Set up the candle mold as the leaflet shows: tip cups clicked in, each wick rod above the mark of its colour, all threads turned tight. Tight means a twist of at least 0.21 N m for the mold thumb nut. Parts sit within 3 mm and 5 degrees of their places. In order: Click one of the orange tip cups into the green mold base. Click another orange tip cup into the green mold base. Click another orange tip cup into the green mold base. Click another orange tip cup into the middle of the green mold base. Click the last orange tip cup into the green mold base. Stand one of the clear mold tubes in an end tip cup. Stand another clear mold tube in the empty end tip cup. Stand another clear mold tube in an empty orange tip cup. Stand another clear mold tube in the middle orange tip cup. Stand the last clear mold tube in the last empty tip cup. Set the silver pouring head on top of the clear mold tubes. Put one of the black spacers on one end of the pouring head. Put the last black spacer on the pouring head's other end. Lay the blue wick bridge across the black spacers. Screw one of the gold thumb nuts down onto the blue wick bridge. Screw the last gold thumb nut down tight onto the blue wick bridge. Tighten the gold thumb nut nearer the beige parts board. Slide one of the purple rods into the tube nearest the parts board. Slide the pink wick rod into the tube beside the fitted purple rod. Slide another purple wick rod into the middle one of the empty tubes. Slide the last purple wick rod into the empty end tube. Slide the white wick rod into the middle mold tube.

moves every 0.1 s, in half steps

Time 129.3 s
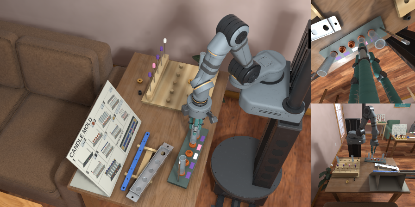C551 R544834488500600501514499599027e566707503

hold
hold
R500500500
hold
hold
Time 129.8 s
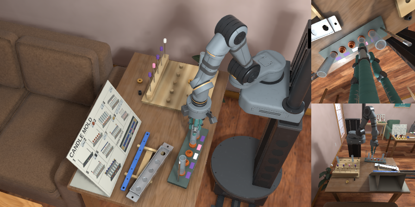C551 R544835488500600500514500599027e566708502

R500504500
R498508500
R498512500500500498500
R498512498
R500510498
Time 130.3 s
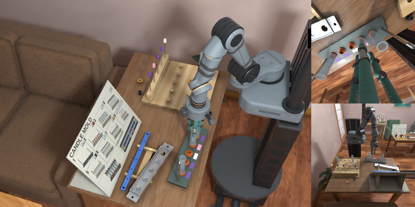C551 R543837488501600500514500599027e563709501

R500510500
R500510500
R500512500
R500512500
hold
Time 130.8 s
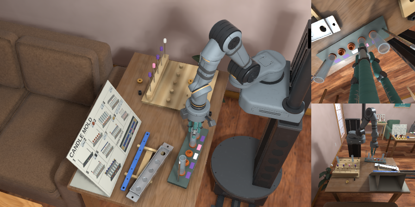C551 R543840488500600500514500599027e561711499

R500500500
hold
hold
hold
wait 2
R500500500500500500511
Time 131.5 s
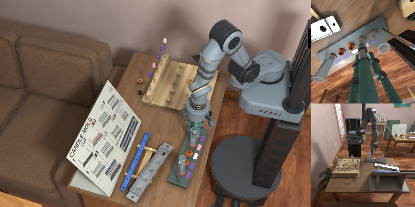C551 R543840488500600500514500599027e561711499

hold
hold
hold
R500490500
R500462500
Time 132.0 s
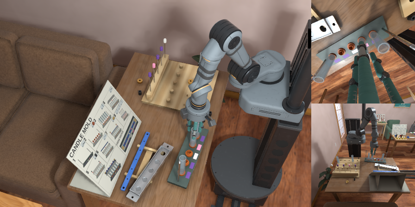C551 R544839488500600500514500599039e562710500

R501434504
R502414512
R505410528500500500504
R507426556
R510448571502502498500
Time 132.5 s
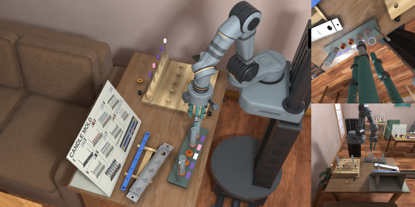C551 R544818494499600499514501599043e580702516

R510474557502502498500
R506494537
R505502530
R503500530
R503500530
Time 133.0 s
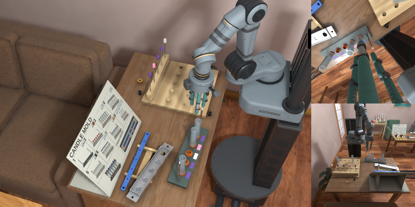C551 R546815506500600500515500599043e585701525

R503500530e496500537
R505500530e486500563
R507500541e486500575
R509502551e492500572
R509502553498502498500e499500565
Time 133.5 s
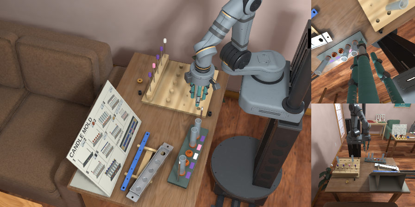C551 R548815516500600501515499599043e584701540

R510502557e505500564
R511502577500502500500e512500573
R514502597e521498578
R518502605e528500572
R515506603e529500562
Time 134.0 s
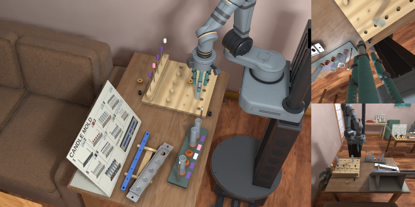C551 R551815539499600500516500599043e589701560

R514514597500502500500e523502551
R513526587e506504537
R509548567e477510522
R505562544e457518509
R501556520e455520499
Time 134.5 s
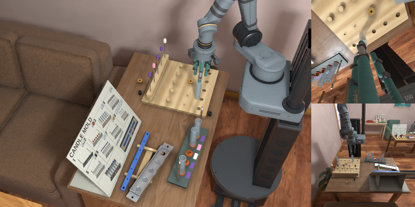C551 R554824559500600499517501599043e586703569

R501540506e467518495
R500520500
hold
hold
hold
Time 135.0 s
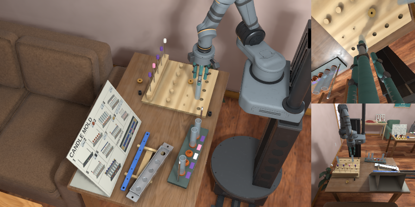C551 R554831560499600500517500599043e581705568

R500514502
R500530502500502498500e479516497
R500536502e477526498
R500536500e481526497
R502534500e481524497
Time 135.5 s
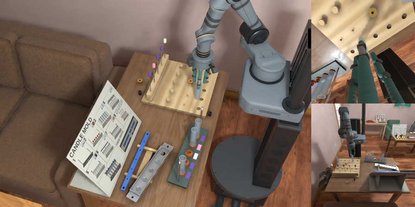C551 R554840560501600500518500598043e576710567

R500528500e486520498
R500516500e494510499
R500504500e500502500
Re502498500
R500500500500500500476
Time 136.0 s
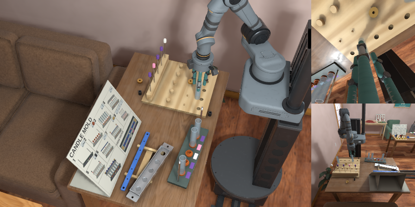C551 R554842560500600500518500598043e574713567

R500500500
hold
hold
hold
hold
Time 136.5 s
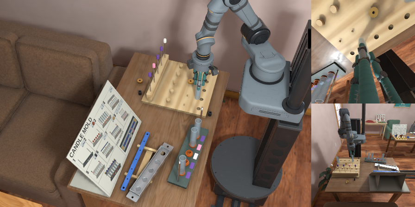C551 R554842560500600500518500598028e574713567

hold
hold
R500468500
R500434500
R502412500
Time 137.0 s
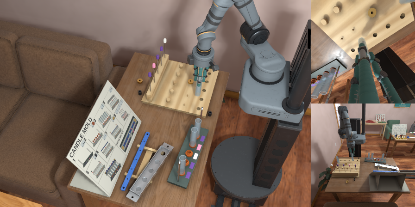C551 R554835560500600500518500598028e580709569

R502400500
R500396500
R499398496
R497402484e549480514
R494406466
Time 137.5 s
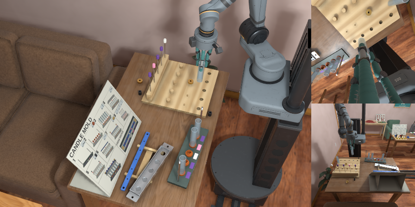C551 R554807559500600500518500598028e601701575

R492424442500498498500
R486444419
R482468404500496500500
R481486398500496500500
R482498395498496500500
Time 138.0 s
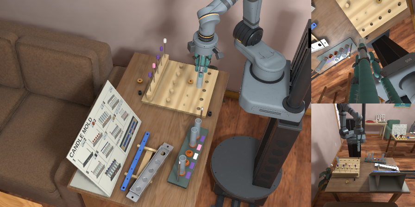C551 R550794534500600501515499599028e596700569

R480502396498496500500
R483504397
R482504395498496500500
R482504395
R481504398498498500500
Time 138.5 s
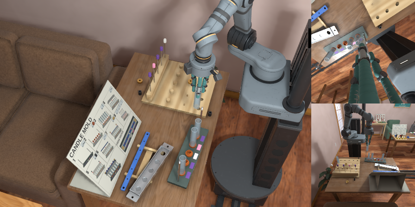C551 R545795506500600501513499599028e581703551

R481506398498496502500
R481512400
R482526408498496502500
R484542418
R487558437496498501500
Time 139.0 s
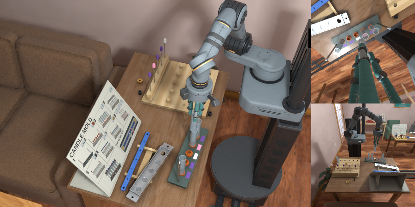C551 R540803481500600501509499600028e571709529

R490568455e479536461
R494576475
R496580488
R497584496
R498582500
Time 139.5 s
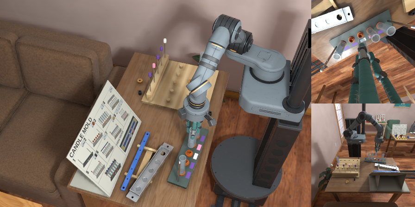C551 R539825475500600500509500600028e566719519

R498568502
R498550502
R500526502
hold
hold
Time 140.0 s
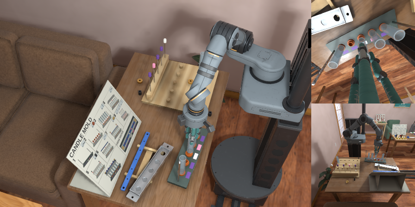C551 R539834476500600500509500600028e564724516

hold
R498502500
R498504500
R496508501
R496510501502500500500
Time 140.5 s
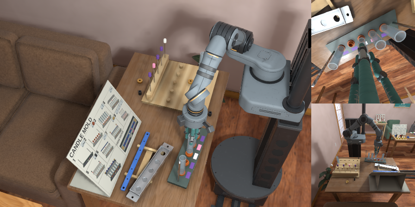C551 R539835476500600500509500600028e563725516

R496510501
R496510501
R498512500
R500512500
R500510500
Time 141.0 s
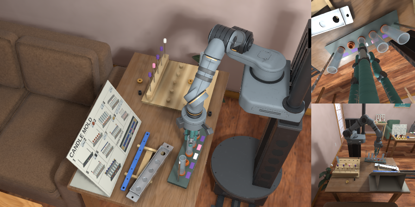C551 R538838476500600500509500600028e562727514

R500510502
R500512502
R500512500
hold
R498504500
